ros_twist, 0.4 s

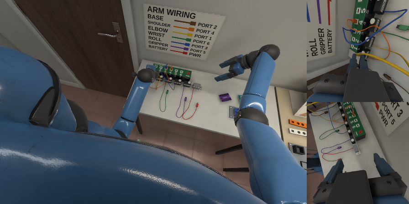R 688 -125 198, 3 54 -84, 100 -5 0, 94. L 593 241 126, 70 11 -71, -70 -12 -70, 12. Camera 88 24 817, 41 17 -90, 39 -92 0

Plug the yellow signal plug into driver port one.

right_twist: {linear: {x: 0.000, y: 0.000, z: 0.000}, angular: {x: 0.00, y: 0.00, z: 0.00}}
right_gripper: {position: 0.094}
left_twist: {linear: {x: 0.175, y: 0.041, z: -0.005}, angular: {x: -1.37, y: 0.11, z: 1.55}}
left_gripper: {position: 0.000}
